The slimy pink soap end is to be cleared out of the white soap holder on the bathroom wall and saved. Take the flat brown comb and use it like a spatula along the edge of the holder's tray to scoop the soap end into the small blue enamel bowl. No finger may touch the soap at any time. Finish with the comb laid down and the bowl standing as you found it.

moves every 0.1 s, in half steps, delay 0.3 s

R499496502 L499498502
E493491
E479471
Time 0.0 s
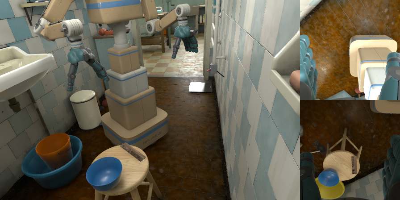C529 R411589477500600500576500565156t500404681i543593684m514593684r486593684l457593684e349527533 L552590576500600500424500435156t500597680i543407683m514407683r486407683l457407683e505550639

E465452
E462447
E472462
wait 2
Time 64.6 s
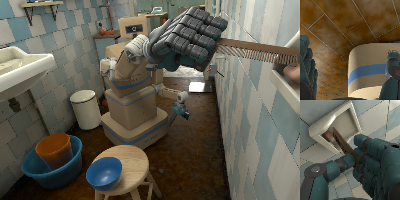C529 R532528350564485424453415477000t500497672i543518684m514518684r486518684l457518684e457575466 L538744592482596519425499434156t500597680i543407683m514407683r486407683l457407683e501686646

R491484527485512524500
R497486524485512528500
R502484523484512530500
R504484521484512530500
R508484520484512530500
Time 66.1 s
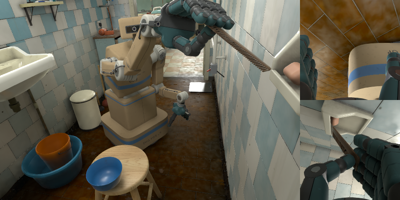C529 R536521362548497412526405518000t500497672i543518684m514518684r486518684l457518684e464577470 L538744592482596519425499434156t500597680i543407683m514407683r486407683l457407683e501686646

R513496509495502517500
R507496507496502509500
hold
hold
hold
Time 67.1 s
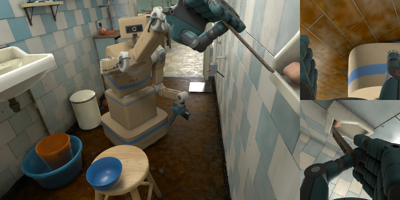C529 R543520363546499411548416526000t500497672i543518684m514518684r486518684l457518684e470568476 L538744592482596519425499434156t500597680i543407683m514407683r486407683l457407683e501686646

R508514500499500496500
R506508503
hold
hold
hold
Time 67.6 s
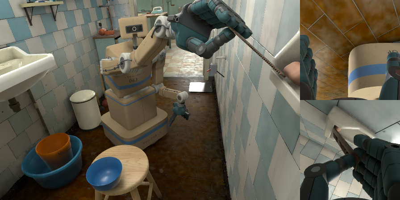C529 R547524362546496411546416528000t500497672i543518684m514518684r486518684l457518684e471569476 L538744592482596519425499434156t500597680i543407683m514407683r486407683l457407683e501686646

hold
R493496507
R491498504
R491498504
hold
hold
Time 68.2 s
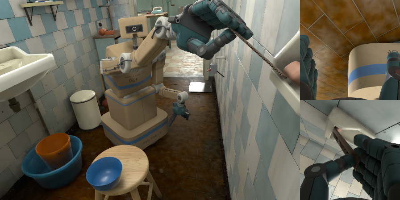C529 R547524362546496412546416528000t500497672i543518684m514518684r486518684l457518684e471569476 L538744592482596519425499434156t500597680i543407683m514407683r486407683l457407683e501686646

R494504501501500496500
R493510497500498490500
R491516494497498483500
R489520492496498479500
R489522492497498475500
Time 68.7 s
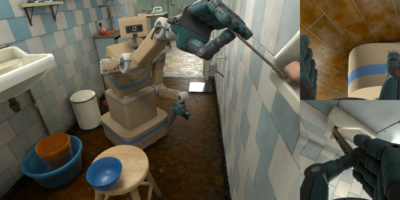C529 R546524361547495412544415528000t500497672i543518684m514518684r486518684l457518684e471570475 L538744592482596519425499434156t500597680i543407683m514407683r486407683l457407683e501686646

R489522494495496473500
R491524496495496473500
R493524495495496473500
R495522495495496471500
R495522495495498473500
